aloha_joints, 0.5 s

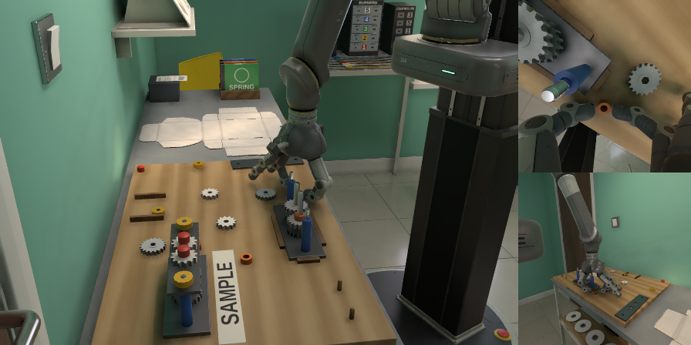R joints -20 51 -28 130 76 25 -9, 432 -47 30, 0 0 -100, 21 -98 0, 25, tips 0 -27 158, 30 124 157, 0 22 160, -30 125 157. Torso joints 847. Base. Camera 1016 761 555, -46 -78 -43, -86 51 0
[-0.353, 0.885, -0.489, 2.267, 1.331, 0.435, -0.150, 0.17, 0.000, -0.027, 0.158, 0.030, 0.124, 0.157, 0.000, 0.022, 0.160, -0.030, 0.125, 0.157, 0.847, 0.000, 0.000, 0.000]

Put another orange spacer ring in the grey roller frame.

[-0.352, 0.885, -0.489, 2.267, 1.332, 0.435, -0.152, 0.08, 0.000, -0.021, 0.158, 0.030, 0.124, 0.156, 0.000, 0.015, 0.160, -0.030, 0.124, 0.156, 0.847, 0.000, 0.000, 0.000]
